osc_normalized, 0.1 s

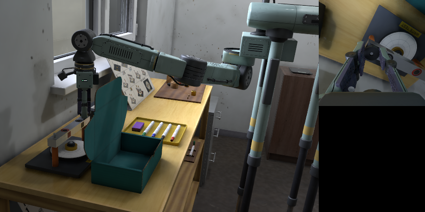R 719 419 129, 0 0 -100, -47 88 0, 28. Base. Camera 233 1385 521, 21 -92 -32, -97 -25 7

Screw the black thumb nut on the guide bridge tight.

[0.000, 0.000, 0.000, 0.000, 0.000, -0.010, 0.37, 0.000, 0.000, 0.000]
